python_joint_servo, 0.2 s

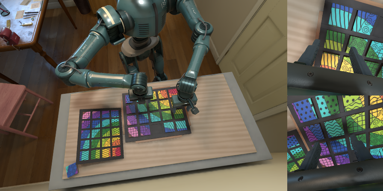R joints 95 61 -93 113 -87 91 -103, 418 -271 136, -1 -1 -100, 44 90 -1, 63. L joints 89 -14 -91 42 -98 80 32, 566 -118 109, 18 -6 -98, -43 -90 -3, 63. Torso joints 462. Base. Camera 667 -386 820, -37 19 -91, 54 84 -4
right.servo_j([1.663, 1.070, -1.624, 1.964, -1.518, 1.590, -1.791])
right.gripper.move(0.063)
left.servo_j([1.547, -0.248, -1.580, 0.739, -1.707, 1.400, 0.556])
left.gripper.move(0.063)
torso.move(0.462)
base.move(0.000, 0.000, 0.000)

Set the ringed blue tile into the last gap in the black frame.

right.servo_j([1.663, 1.072, -1.624, 1.966, -1.518, 1.589, -1.792])
left.servo_j([1.548, -0.248, -1.580, 0.740, -1.707, 1.400, 0.557])
base.move(-0.001, -0.001, 0.003)
